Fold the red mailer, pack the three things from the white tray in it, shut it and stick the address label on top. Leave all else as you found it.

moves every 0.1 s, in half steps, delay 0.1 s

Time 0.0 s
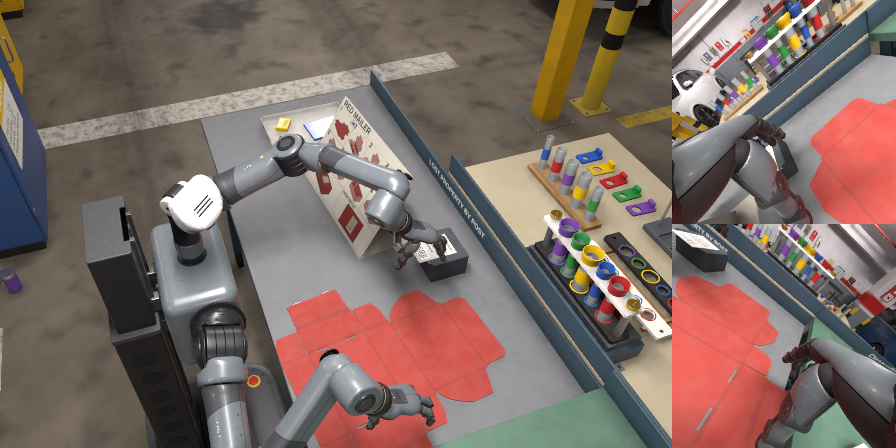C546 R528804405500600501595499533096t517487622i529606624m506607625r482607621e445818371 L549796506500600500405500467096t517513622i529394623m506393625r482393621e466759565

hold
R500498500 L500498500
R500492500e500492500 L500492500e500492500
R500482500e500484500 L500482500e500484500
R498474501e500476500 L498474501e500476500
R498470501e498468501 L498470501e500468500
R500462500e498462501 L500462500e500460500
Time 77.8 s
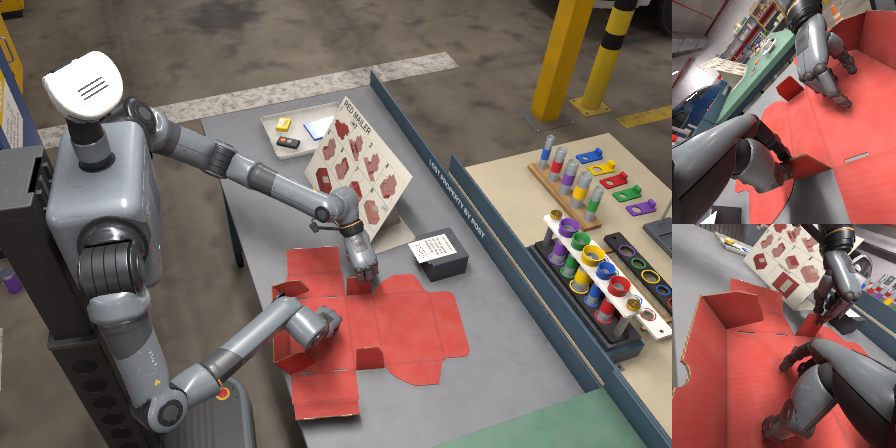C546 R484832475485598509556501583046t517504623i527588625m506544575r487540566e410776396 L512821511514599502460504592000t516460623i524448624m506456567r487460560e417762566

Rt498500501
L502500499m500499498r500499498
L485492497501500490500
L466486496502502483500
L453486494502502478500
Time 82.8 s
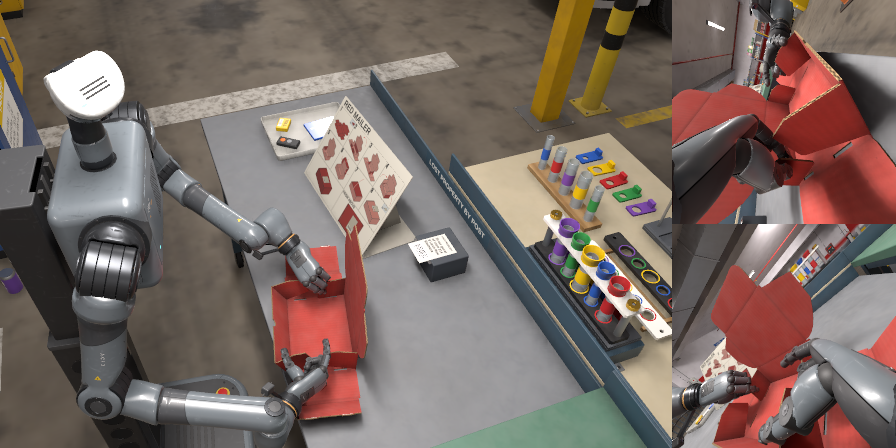C546 R480816453481513597598501519057t518496624i528596625m506544575r487540566e382779405 L486825507558581506466518592000t516458622i524447625m506455564r486457556e375775568

R531506501498500508500
R530510499499500510500t498501500
R525512500499500510500t497501500
hold
R504504500498500501500
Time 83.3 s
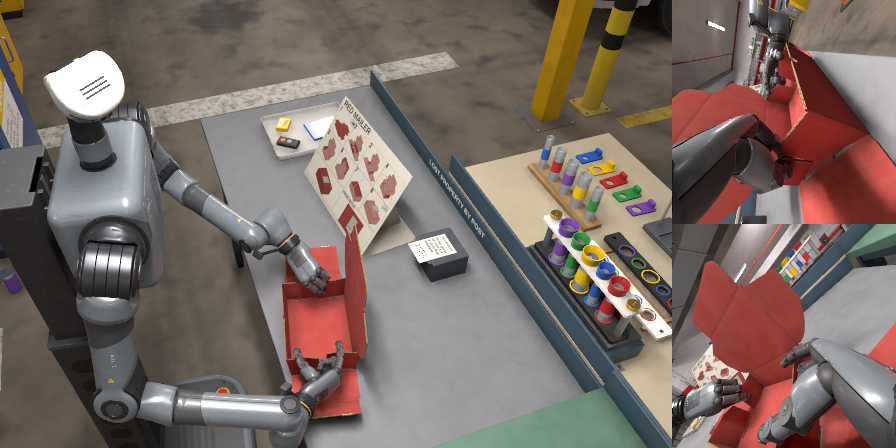C546 R487818453480513597598509519057t518496624i528596625m506544575r487540566e388780403 L486825507558581506466518592000t516458622i524447625m506455564r486457556e375775568

Rt497501500
hold
hold
Le491510480
Rt496501499 Lt511476488i498531480e480520456
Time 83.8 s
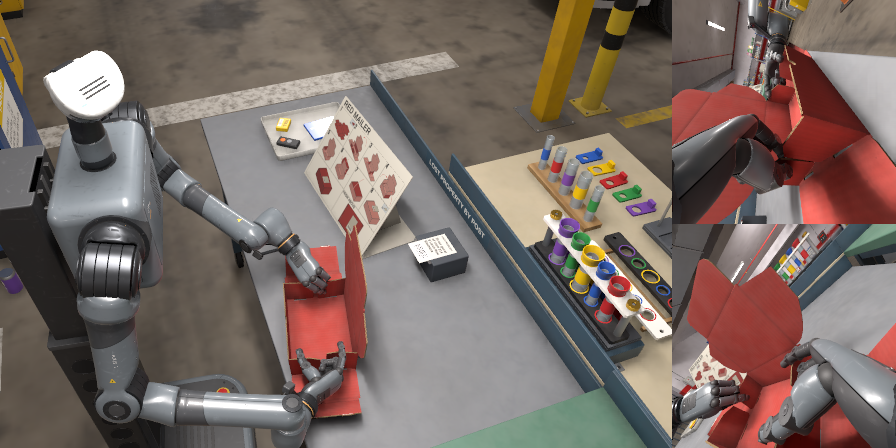C546 R487818453480514597598509519057t518496624i528596625m506544575r487540566e388780403 L486825507558581506466518592000t516458622i524447625m506455564r486457556e374776567

Le476524445
Le476524438
Le478522432
Rt496499500i500500499 Le484516443
hold
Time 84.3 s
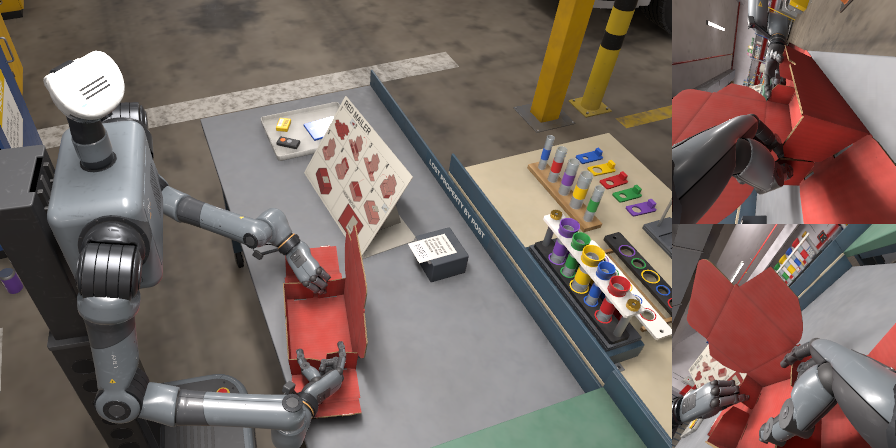C546 R487818453480514597598510519056t517497623i528595625m506544575r487540566e388780403 L486825507559581506466518592000t517459622i524447624m506455564r486457556e368781551

hold
Ri500501500
hold
Rt497501500i500498500 Lt510477490i498530482
R496506497t499506500i499493500 Lt505489496i499515493
R492512498t500505500 Lt500501500i500499500
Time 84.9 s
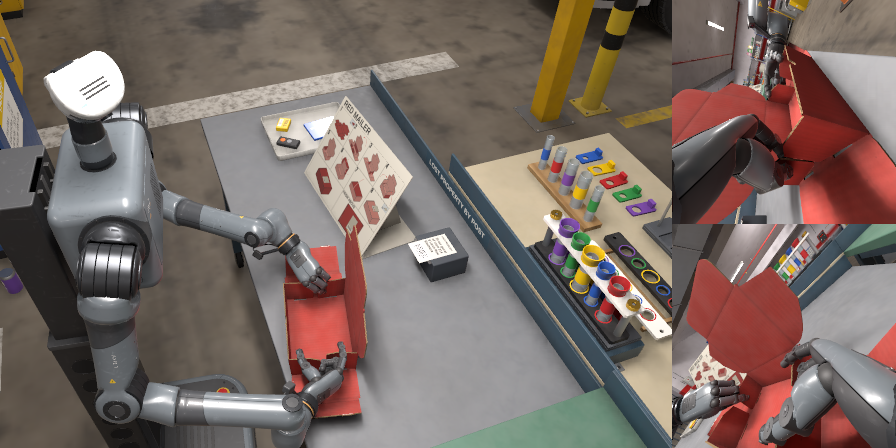C546 R487818453480514597598510519054t517498624i528593624m506544575r487540566e388780403 L486825507558581506466518592000t517459622i524447625m506455564r486457556e368781550

R489516497t499505500i499495501
R488520495t498501500i500496501 Lt500501500i500499500
R489518497t497512500i499485500m500500498r500500499 Lt500502500i500499500
R492516498t495521499i498476498m500500497r500500497 Lt500503500i500497500
Rt495522498i498476497 L497484499t500511500i501490499m500501504r500502504
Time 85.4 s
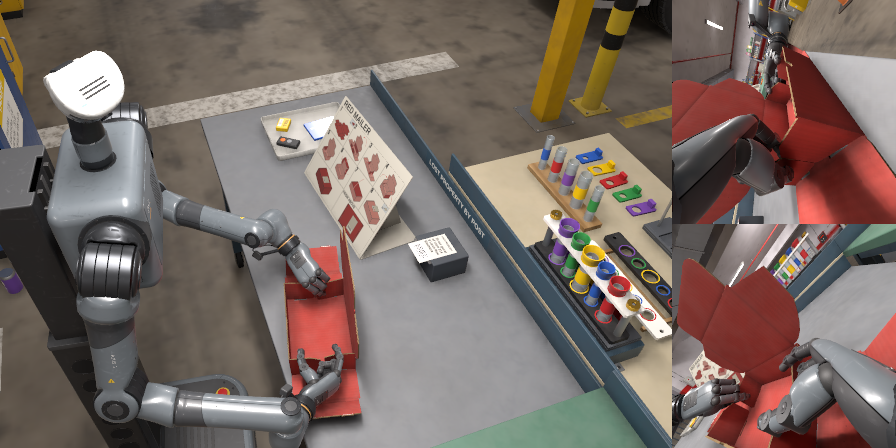C546 R486820453480514597598509519033t524513624i526579625m506544573r487540565e388780403 L486826507557582506466518592000t516462622i524444625m506455564r486457556e368781550

Rt494511499i499490499m500500497r500500497 L487456498t500516501i501485500m500500506r500503506
Rt494501500i501505501m500500497r500500497 L480438502t500515501i501486500m500500506r500502508e479496500
Rt493495500i501512502m500500497 L482438508497502502500m500500506e482494508
Rt493493500i501512501m500500497r500500497 L488450523493506504500m500500505r500500504
Rt493492500i501512501m500500497 L492464539490508506500
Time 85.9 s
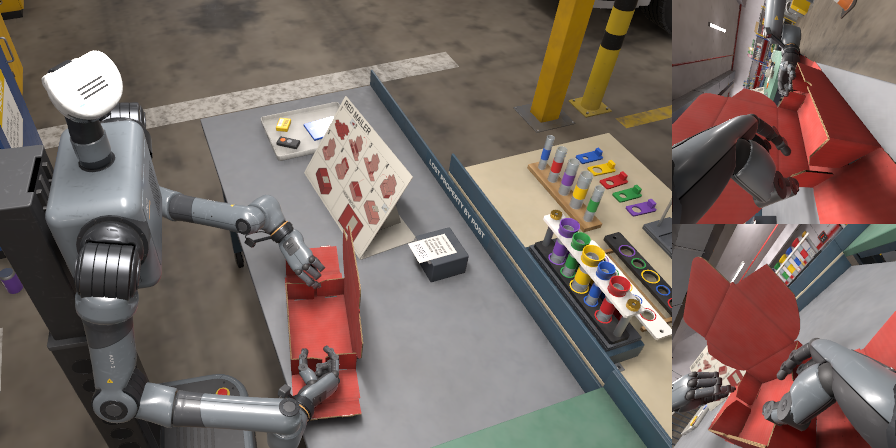C546 R485820452480514597598509519024t524518624i526572624m506544569r487540561e388780403 L481812509557582503467520593020t516479623i526428625m506456572r487460565e364780554

Rt493491500i501512501m500500497r500501498 L494478559484512509500m500500502r500500502
Ri501511501m500500499r500501500 L497490577481518511500e512464587
Rt494493500i501510500m500500502r500501502 L499498588479518512500e512462578
Ri501509500m500500503r500500503 L498504591479514512500e508468560
Rm500500504r500500503 L492512587485504506500
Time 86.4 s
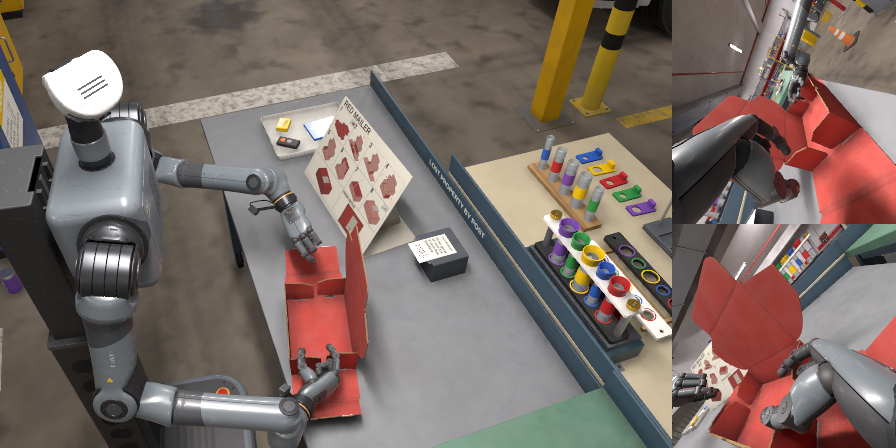C546 R485819453480514597598508519034t523510624i526577625m506544568r487541561e388780404 L478809529548586482477532592021t516479623i526428625m506456574r487460567e366771573

Rt494496500i501509500 L483522583493494499500
Rt494496499m500500503r500500502 L475532578500484496500
L471540576505476493500
Rr500500502 L477534557505478493500
Rm500500501 L493516525
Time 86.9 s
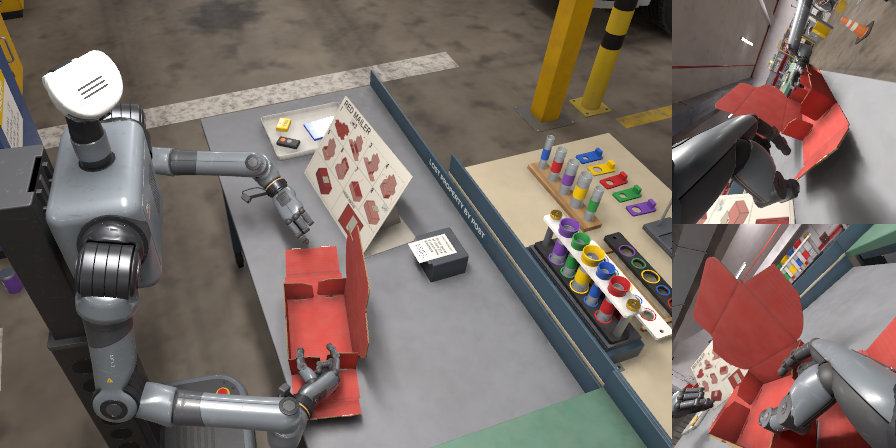C546 R485819453480514597598508519037t524508624i526579626m506544572r487541564e388780404 L471816550555583488467535587021t516479623i526428625m506456574r487460567e354768573

hold
Ri501508499 L506500499503500501500
hold
L503502498
L510518490495504498500
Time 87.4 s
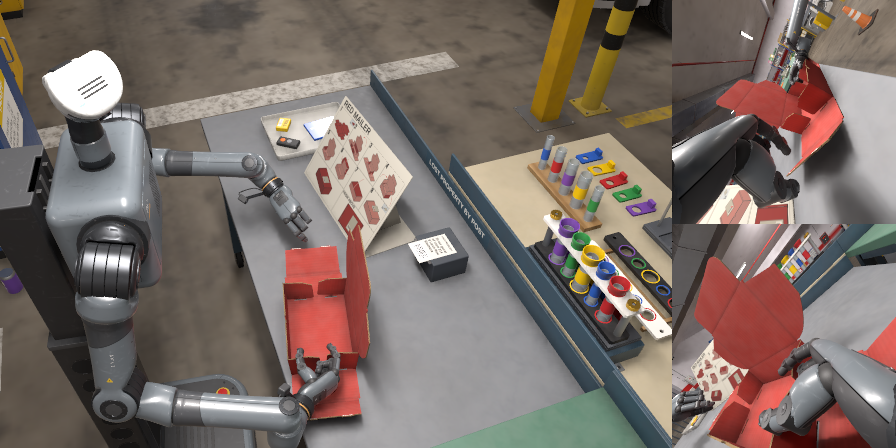C546 R485819453480514597598508519037t524508624i527580625m506544573r487541565e387780404 L471816550555583489466534588021t516479623i526428625m506456574r487460567e353768573

R502520495 L522538478488510491500
R503520496498500505500 L528550468484514488500
Rm500500501 L526552465482516489500
R502522495501502506500 L521542463481518490500
R502522495501502506500 L513530463481518495500
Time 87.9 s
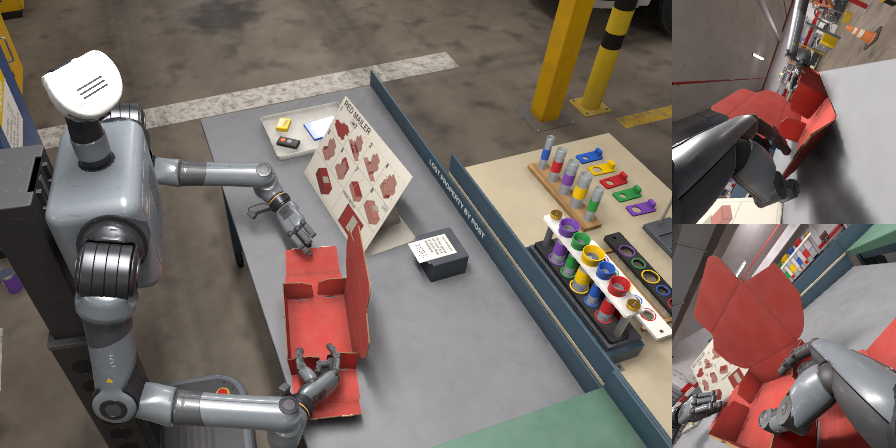C546 R484819453480514597598508519037t524508624i527580625m506544574r487541565e387780403 L476827542561574470481549585021t516479623i526428625m506456574r487460567e363774567

L509518472485514497500t501495500i500504500
L507508484493508499500
L504504495i500504500
L503500498t500496500i500504500
Li500504500
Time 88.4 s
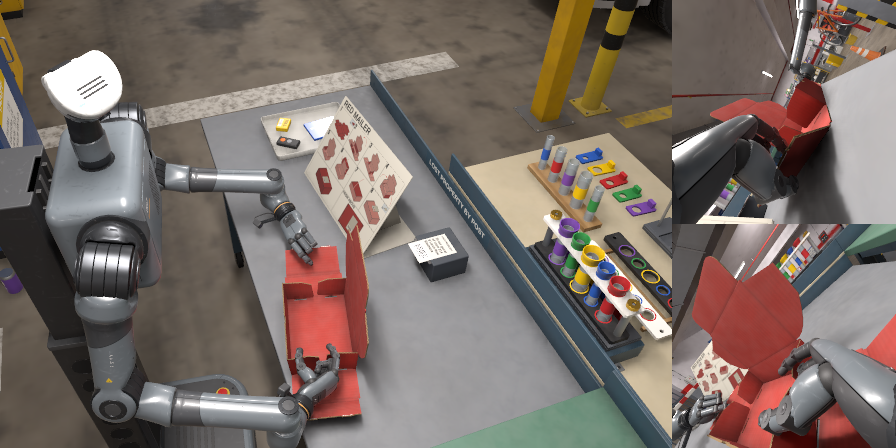C546 R484819453480514597598509519037t524508624i526579625m506544574r487541565e387780403 L476829538559571461488556582014t517474623i525432625m506456574r487460567e368776566

L504500500t500497500i500504500
L504500503t500497500i500504500
Lt500497500i500504500
Lt500496500i500505500
L504500500t500496500i500505500
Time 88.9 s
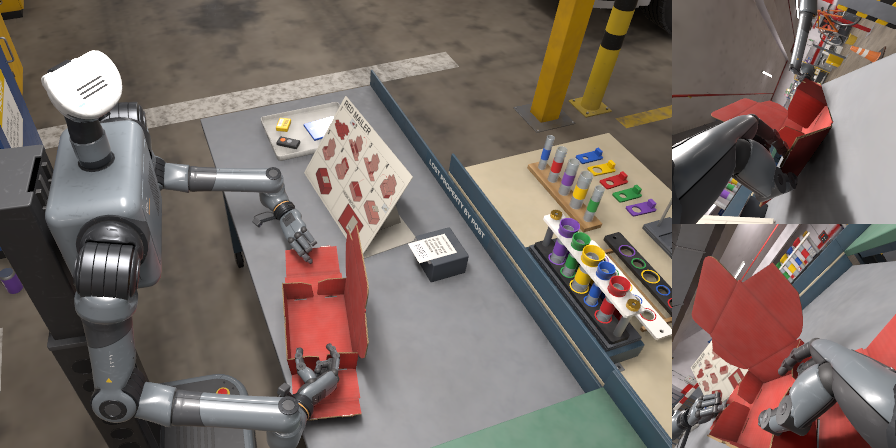C546 R484819453480514597598509519037t524508624i526579625m506544574r487541565e387780403 L476828538559571461488555582006t517470623i525439625m506456574r487460567e367776566

L505500502t500496500i500505500
L505500502t500496500i500505500
L507484492508500502500t500496500i500505500
L507456475521500504500t500496500i500505500
L508442461528500505500t500499500
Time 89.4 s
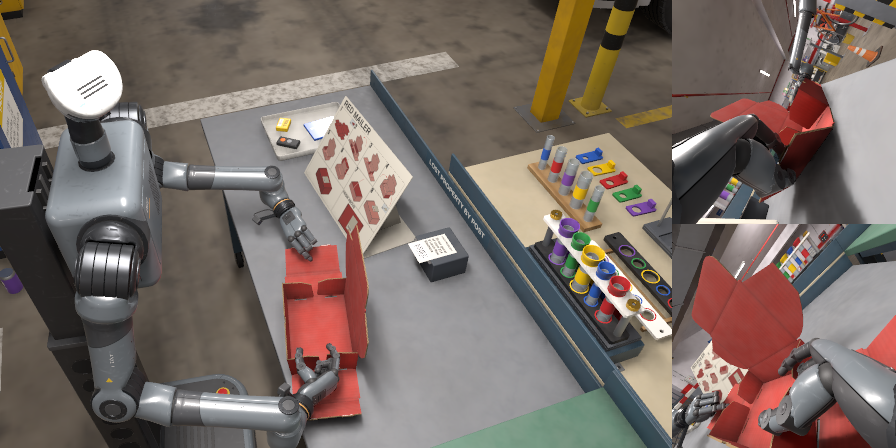C546 R484819453480514597598509519037t524508624i526579625m506544574r487541565e387780403 L476824537558574467487549586000t517465624i524446625m506456574r487460567e365774568

L510440453531500506500t500494498i499506497r500500499
L511444446531500506500t501487495i499512494m500500497r500500497
L512450440530500504500t502481492i499516491
L514460435531500506500t503483493m500500497r500500497
L514468430532500505500t504483494m500500497r500500497e532520475
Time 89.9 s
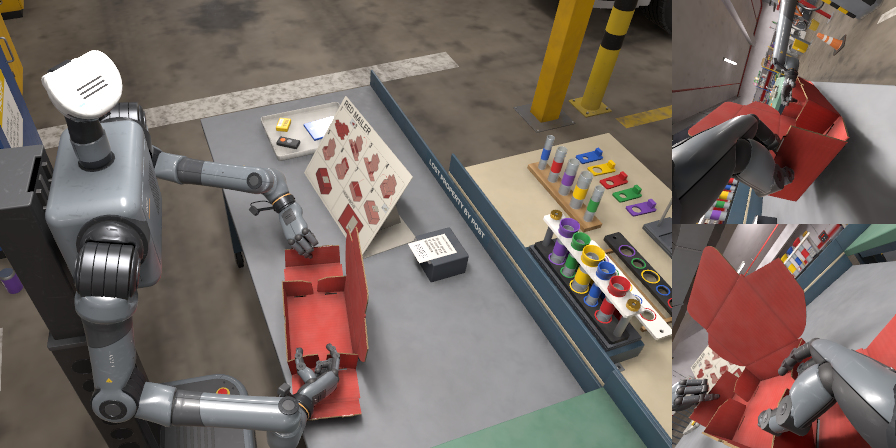C546 R484819453480514597598509519038t524507624i526579625m506544574r487541565e387780403 L478809523555583489485522596000t516462622i524450623m506456572r487460564e366771573

L513476426531500506500m500500497r500500497e537526461
L514484423531500506500t504485495i499515493m500500497e547526457
L513492449t502493498i500507497m500500499r500500499
L507500496501500502500t500501500i500501500m500500502r500500502
L503506530489500501500i500499500
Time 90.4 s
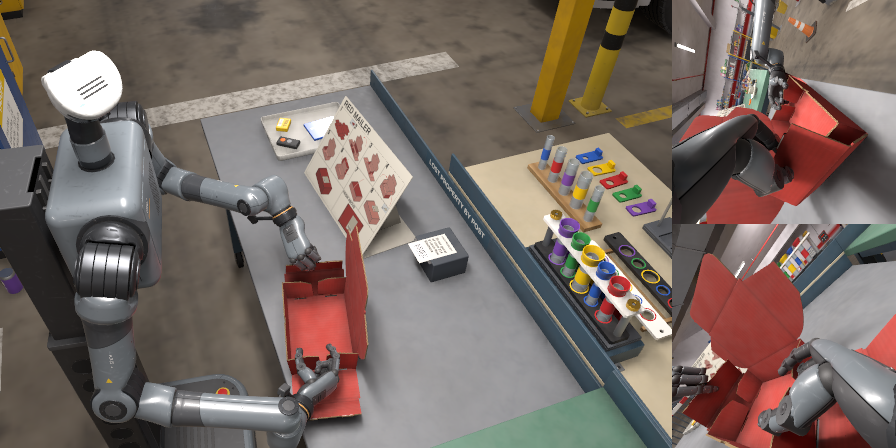C546 R484819453480513597598509519038t524507624i526579625m506544574r487541565e387780403 L479805511553585506485503599000t516463622i524449624m506456569r487460561e374776566

L502508540485500502500t500502500i500499500
L504508539484498500500t500502499i500498499
L504506536484498500500t500503500i500497500
L502506540485498502500t501510500i501488500m500500502r500500501
L502504549485496502500t501519501i501482501m500500503r500500502e480486518
